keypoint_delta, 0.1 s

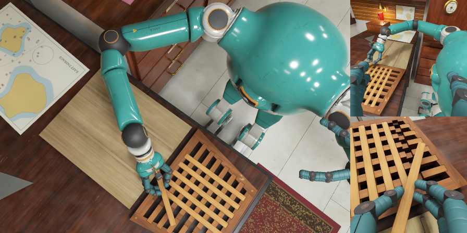R -42 984 66, 31 77 -55, -81 -10 -58, 14, tips 0 -16 146, 12 18 146, -12 13 147. L 354 709 140, -82 38 44, 46 -3 89, 126, tips 0 75 145, 12 -74 147, -12 -74 147. Base. Camera 1836, 0 95 30, 100 0 0

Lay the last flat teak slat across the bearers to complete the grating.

R505501469508499510534502521t500505499i500500500m500493497 B500500500
